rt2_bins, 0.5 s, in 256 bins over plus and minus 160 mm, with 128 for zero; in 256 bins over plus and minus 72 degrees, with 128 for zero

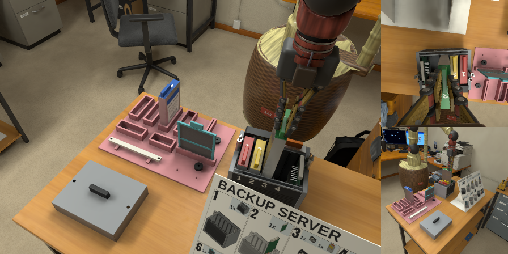R 531 154 308, 0 1 -100, 36 -93 -1, 9. Camera 991 269 737, -54 -43 -72, -64 77 2

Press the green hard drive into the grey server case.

0 127 128 113 128 128 128 255
